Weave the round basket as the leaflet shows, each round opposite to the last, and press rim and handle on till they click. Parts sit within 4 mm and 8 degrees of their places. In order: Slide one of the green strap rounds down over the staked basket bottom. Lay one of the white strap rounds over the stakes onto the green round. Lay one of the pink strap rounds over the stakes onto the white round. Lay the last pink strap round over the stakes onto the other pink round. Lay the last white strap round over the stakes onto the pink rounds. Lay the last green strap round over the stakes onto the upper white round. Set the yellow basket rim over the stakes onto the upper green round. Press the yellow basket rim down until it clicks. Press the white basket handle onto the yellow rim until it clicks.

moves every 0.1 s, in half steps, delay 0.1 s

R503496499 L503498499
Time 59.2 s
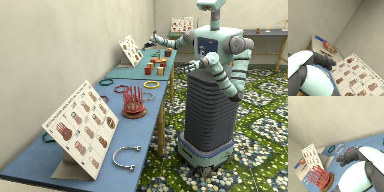C527 R509583630524507403405522478081t513490603i518589604m503590605e576601719 L550583500401514509510503599080t513510603i518411604m503411605e638638516

B502502500
B507506500
B513512500
B519518500
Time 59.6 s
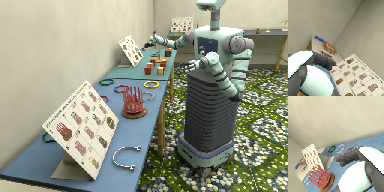C527 R508583628524507403405522478081t513490603i518589604m503590605e575601717 L549583498401514509510503599080t513510603i518411604m503411605e638638515

B525524500
B531530500
R501498496 B536534500
B540538500
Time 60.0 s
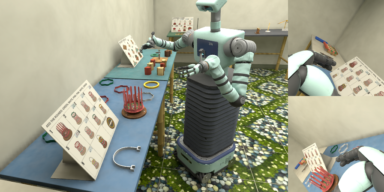C527 R503583611524507403405522478081t513490603i518589604m503590605e571601703 L544583481401514509510503599080t513510603i518411604m503411605e634638500

B544541500
B547544500
B548545500
B549546500
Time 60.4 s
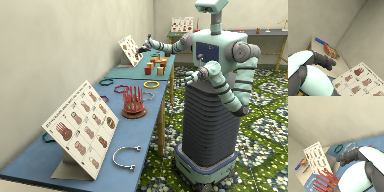C527 R495583585524507403405522478081t513490603i518589604m503590605e564601677 L536583455402515509510503599080t513510603i518411604m503411605e626638475

B549547501
B549546501
B547544500
B544542500
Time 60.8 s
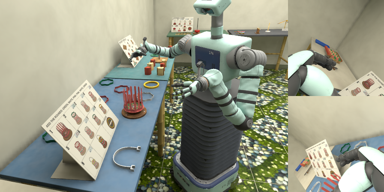C527 R487583555525507403405522477081t513490603i518589604m503590605e555601648 L528583425401515509510503600080t513510603i518411604m503411605e618638446

B541538500
B536534500
B531530500
B527525500
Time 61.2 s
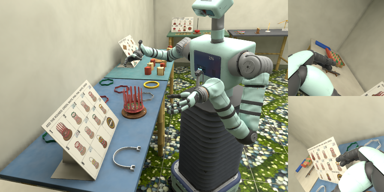C527 R480583532525507403405522478081t513490603i518589604m503590605e548601624 L521584402402515509510503599080t513510603i518411604m503411605e611638422

B521519500
B514514500
B508508500
hold
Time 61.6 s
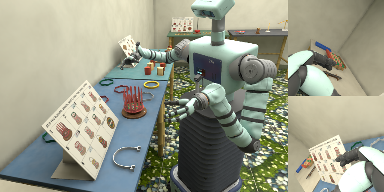C527 R477583521525507403405522478081t513490603i518589604m503590605e545601611 L518584391402515509510502599080t513510603i518411604m503411605e607638409

hold
hold
hold
hold
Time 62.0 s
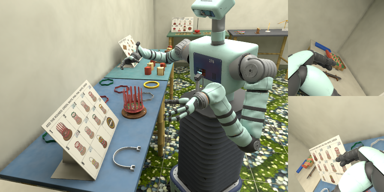C527 R477583522525507403405522477081t513490603i518589604m503590605e544601610 L518583392401514509510503599080t513510603i518411604m503411605e607638408

hold
hold
hold
R495496518509500501500
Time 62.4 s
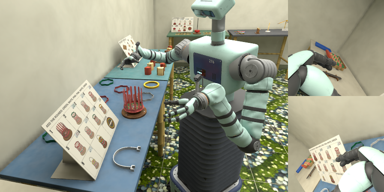C527 R477583521525507403405522477081t513490603i518589604m503590605e544601610 L518583391401515509510503599080t513510603i518411604m503411605e607638408

R486496539519500503500
R480504554528500505500
R474512564534502506500
R472520570537502506500
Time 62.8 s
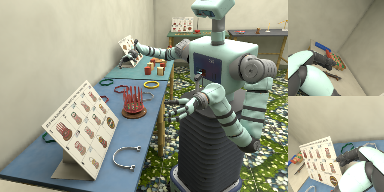C527 R472585531524524406404523482081t513490603i518589604m503590605e544596613 L518583392401515509510503599080t513510603i518411604m503411605e607638408

R472528570537500506500
R470530569537500506500
R470532569537502506500
R471534572537502506500
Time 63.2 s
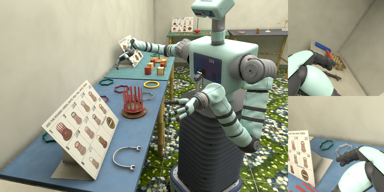C527 R465592547522550416403522488081t513490603i518589604m503590605e543588615 L518583392401515509510503599080t513510603i518411604m503411605e607638408

R471536572538502504500
R471538572538502504500
R471540572539502507500
R471542572539502507500
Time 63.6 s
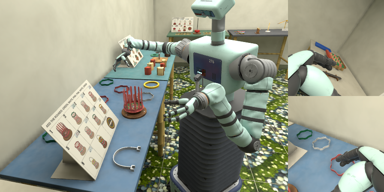C527 R458601562519569430402522495081t513490603i518589604m503590605e542583616 L518583392401515509510503599080t513510603i518411604m503411605e607638408

R470542574537502506500
R470542574537502506500
R467540574539502507500
R466542576539502507500
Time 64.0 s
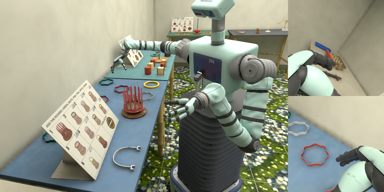C527 R450612582514588455401517502081t513490603i518589604m503590605e539581615 L518583392402515509510503599080t513510603i518411604m503411605e607638408

R467542577540500505500
R467542577539500507500
R466542579539502507500
R465540580539502507500e473514487
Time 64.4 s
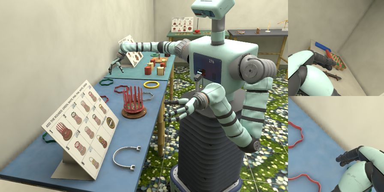C527 R441623600510598481401512506081t513490603i518589604m503590605e534581614 L518583392402515509510503599080t513510603i518411604m503411605e607638408

R464538582537502506500
R465538585536502507500
R465534585536502507500
R465528580532500507500
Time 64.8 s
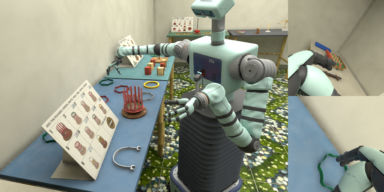C527 R433632620506599508401506510081t513490603i518589604m503590605e527584610 L518583392402515509510503599080t513510603i518411604m503411605e607638408

R468520573527500506500
R475510558521500505500
R481502543515500503500
R490500522
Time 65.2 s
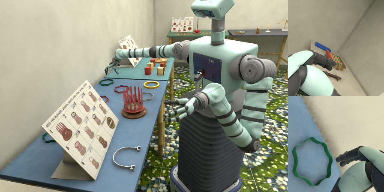C527 R426636635504597524401501510081t513490603i518589604m503590605e518587604 L518583392402515509510503599080t513510603i518411604m503411605e607638408

R497498505505500503500
hold
hold
hold
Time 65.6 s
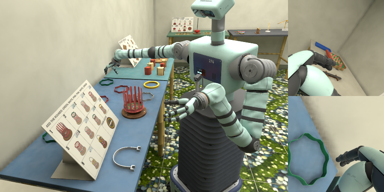C527 R424637637503596527401500510081t513490603i518589604m503590605e516588602 L518583392401515509510503599080t513510603i518411604m503411605e607638408

hold
R504494498
R505492496
hold
hold
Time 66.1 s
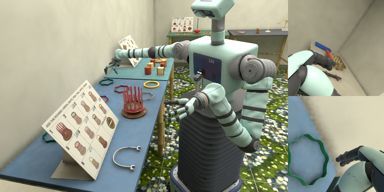C527 R425636637502596527401500510081t513490603i518589604m503590605e517587603 L518583392401515509510503599080t513510603i518411604m503411605e607638408

hold
Rt505509501i500497500m500490500
Rt505522501i500490502m500484500
Rt504533501i500473503
Ri500473501m500492500
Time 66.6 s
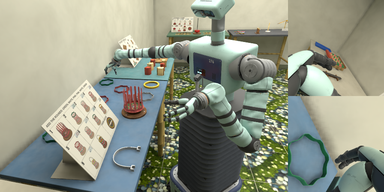C527 R425636637502596527401500510064t517503605i518582606m503578605e517587603 L518583392401515509510503599080t513510603i518411604m503411605e607638408

Ri500475499
Ri500487498
hold
hold
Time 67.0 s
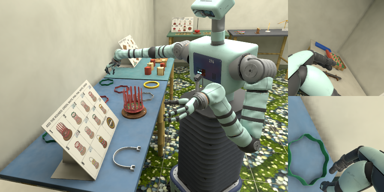C527 R425636637503596527401500510027t518524605i518554606m503573605e517587603 L518583392401515509510503599080t513510603i518411604m503411605e607638408

hold
hold
hold
R504494501
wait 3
R506512499500502500500
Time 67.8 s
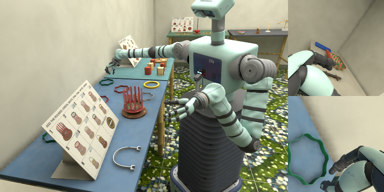C527 R425636637503596527401500510027t518524605i518553605m503573605e517587603 L518583392401515509510503599080t513510603i518411604m503411605e607638408

R507530500
R509546501500502500500
R509554501
R507546500
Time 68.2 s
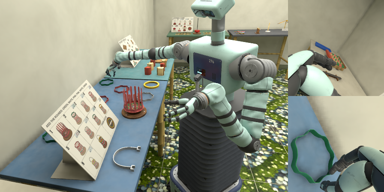C527 R426643637503596527401500512027t518524605i518553605m503573605e517591602 L518583392401515509510503599080t513510603i518411604m503411605e607638408

R504530498
R504516498
R504508498
R503502499
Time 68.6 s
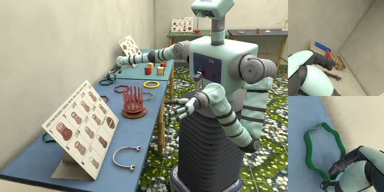C527 R426652637503596527401500512027t518524605i518553605m503573605e516595599 L518583392401515509510503599080t513510603i518411604m503411605e607638408

R503498499
hold
hold
Rt499505500i500498500
Ri500496499
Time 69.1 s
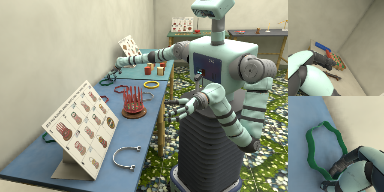C527 R426653637503596527401500512026t518524605i518553605m503573605e515595599 L518583392401515509510503599080t513510603i518411604m503411605e607638408

Rt499505500i500496499
Rt500506499i500496499
Rt501507499i500496499
Rt501506499
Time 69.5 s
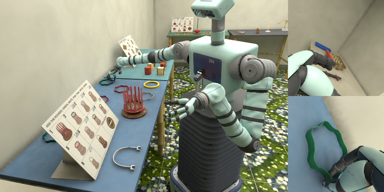C527 R426652637503596527401500512017t517531605i518549604m504573605e515595599 L518583392401515509510503599080t513510603i518411604m503411605e607638408

Ri500496499
Rt500503499
hold
Rt501503499i500496499
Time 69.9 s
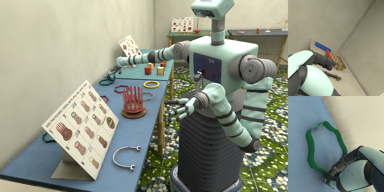C527 R426652637503596527401500512013t517534604i518546604m504573605e515595599 L518583392401515509510503599080t513510603i518411604m503411605e607638408

Rt501504499
Ri500495498
R503494499i499495498
R503484499
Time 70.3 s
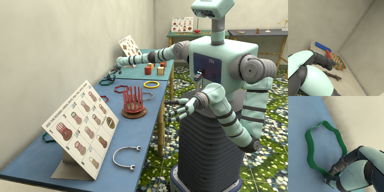C527 R426652637503596527401500512012t518535604i518545604m503573605e515595599 L518583392401515509510503599080t513510603i518411604m503411605e607638408

R504472493
R517458468500490500500
R529446442500480500500
R538440426500474500500
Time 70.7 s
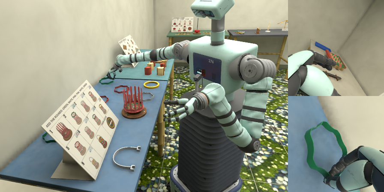C527 R428646633502596528400500507012t518535604i518545604m503573605e520593603 L517583392402515509510503599080t513510603i518411604m503411605e607638408

R539438420498472499500
R539440418498472499500
R537440416498472499500
R538442419498472499500
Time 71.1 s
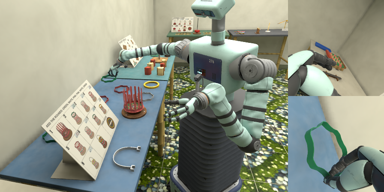C527 R436633615496596528401500486012t518535604i518545604m503573605e532584612 L518583391401515509510503599080t513510603i518411604m503411605e607638408

R538442419498472499500
R539442418498472499500
R539444418498472499500
R539444418498474499500
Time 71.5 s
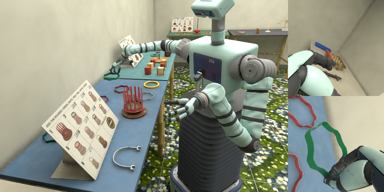C527 R444621597490596527406500465012t518535604i518545604m503573605e539578616 L518583392401515509510503599080t513510603i518411604m503411605e607638408

R539446418498474499500
R538448415498472499500
R539450413498472499500
R539452413498472499500
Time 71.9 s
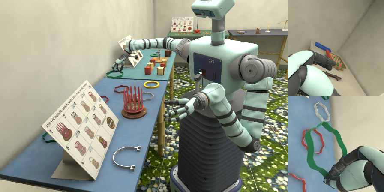C527 R452610579485596524415500447012t518535604i518545604m503573605e542574617 L518583392401515509510503599080t513510603i518411604m503411605e607638408

R539456413498472499500
R540460411498472499500
R541462410500474500500
R543468408500474500500
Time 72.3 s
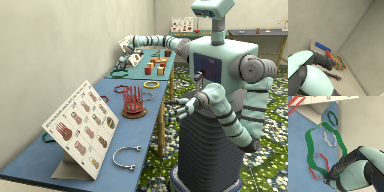C527 R460603562481596521426500432012t518535604i518545604m503573605e539570616 L518583392401515509510503599080t513510603i518411604m503411605e607638408

R544474406498474499500
R544482406498474499500
R543492408498476499500
R539506413498478499500
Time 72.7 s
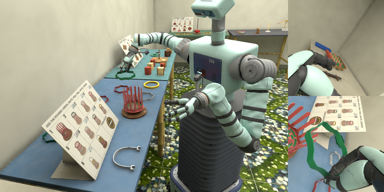C527 R470598539477596517443501418012t518535604i518545604m503573605e532563613 L518583391401515509510503599080t513510603i518411604m503411605e607638408

R536516421498482499500
R529518440497488501500
R521518458499492502500
R513510477
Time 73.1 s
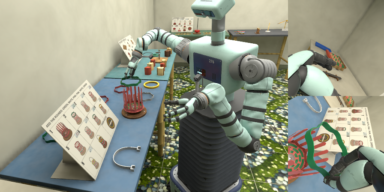C527 R477602523476596514452501412012t518535604i518545604m503573605e524555608 L518583391401515509510503599080t513510603i518411604m503411605e607638408

R504500493498498499500
hold
hold
hold
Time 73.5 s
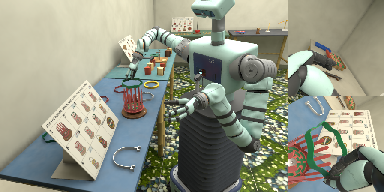C527 R478603522476596513453500412012t518535604i518545604m503573605e522553606 L518583392401515509510503599080t513510603i518411604m503411605e607638408

hold
hold
R501496498
hold
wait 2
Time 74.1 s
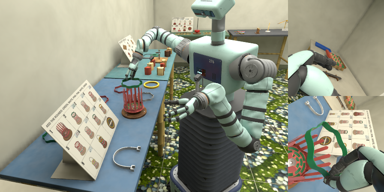C527 R478603521476596513453500411012t518535604i518545604m503573605e522553606 L518583391401515509510503599080t513510603i518411604m503411605e607638408

R502512501
R501526503498500499500
R501532503497500498500
R502534504497500498500
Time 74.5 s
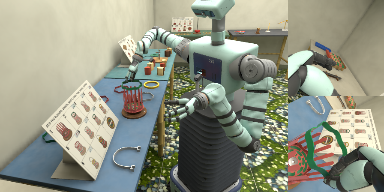C527 R477607522477597512453500411012t518535604i518545604m503573605e521553606 L518583391401515509510503599080t513510603i518411604m503411605e607638408

R503528502
R503520499
R503520499
R503524499
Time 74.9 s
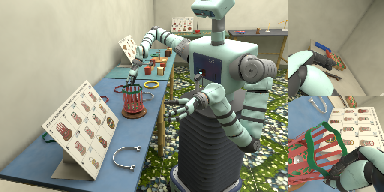C527 R477614522478597511453499411012t518535604i518545604m503573605e521553605 L518583392401515509510503599080t513510603i518411604m503411605e607638408

R503534499
R503542499
R502546501
R502548501
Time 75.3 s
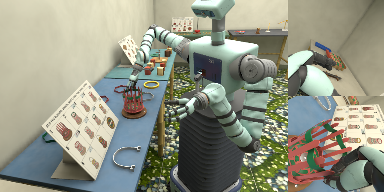C527 R477623522478597511453499412012t518535604i518545604m503573605e518549602 L518583391401515509510503599080t513510603i518411604m503411605e607638408

R502544501
R502536501t500501499
R503522499i500495498
R502510501
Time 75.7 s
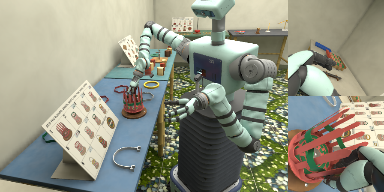C527 R477632522478597511454499411013t518534604i518545604m503573605e511542593 L518583391401515509510503599080t513510603i518411604m503411605e607638408

R502502501t501504499i500495498
R502498501t501507498
hold
Rt501507498
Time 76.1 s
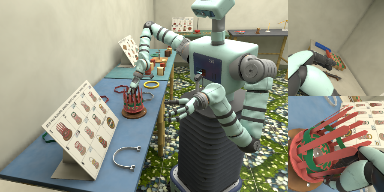C527 R477634522478597511454499411012t518534604i518544604m503573605e510542592 L518583391401515509510503599080t513510603i518411604m503411605e607638408

Rt501507498i499495498
hold
hold
hold
hold
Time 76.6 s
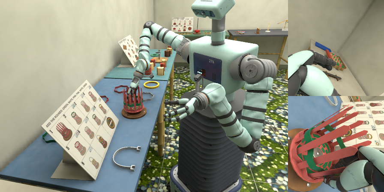C527 R477634522478597511454499411012t518535604i518545604m503573605e510542592 L518583391401515509510503599080t513510603i518411604m503411605e607638408

Rt503496500i500502500
Rt504496500i499502500
Rt505496500i499502500
Rt502495500i499502500
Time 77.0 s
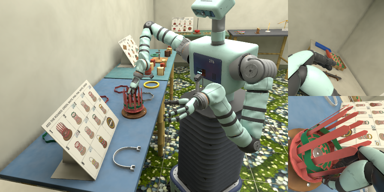C527 R477634522478597511454499411016t521532604i517546604m503573605e510542592 L518583391401515509510503599080t513510603i518411604m503411605e607638408

Rt499494501i500502500
R503496502t497494501i501502500
Rt497493501i501502500
R502496501i501502500
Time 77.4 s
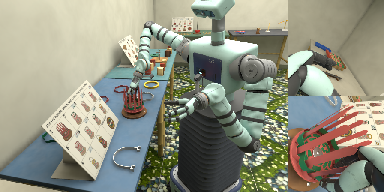C527 R477634522478597511454499411022t521526605i517549604m503573605e510542592 L518583391401515509510503599080t513510603i518411604m503411605e607638408

Rt499497500i500502500
Rt499500500i500503501
Rt498502500
hold
R503494499
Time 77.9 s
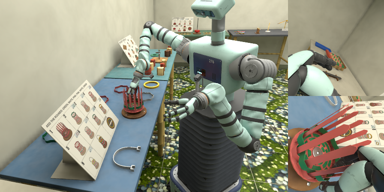C527 R477634522478597511454499411027t518523605i518552605m503573605e510542592 L518583391401515509510503599080t513510603i518411604m503411605e607638408

R503480499
R502464501
R502450501
R503440499
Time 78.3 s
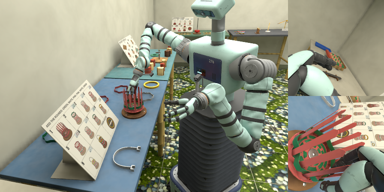C527 R477630522478597511453499412026t517524605i518553605m503573605e513543596 L518583391401515509510503599080t513510603i518411604m503411605e607638408

R503436499e531544540
R504434501e525530527
R505432503500498500500e524524521
R504434508500494500500e523526520
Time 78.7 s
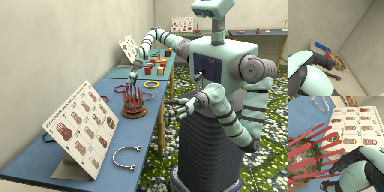C527 R477615523478597511454499411026t517524605i518553605m503573605e520553605 L518583392402515509510503599080t513510603i518411604m503411605e607638408

R505450521502482501500
R507468536502472501500
R509490544500468500500
R509508544500466500500
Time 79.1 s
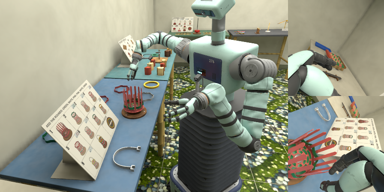C527 R478606527476597508466499406026t517524605i518553605m503573605e528562611 L518583391401515509510503599080t513510603i518411604m503411605e607638408

R509520544502466501500
R509526544502466501500
R510530543501466503500
R510534546501466503500
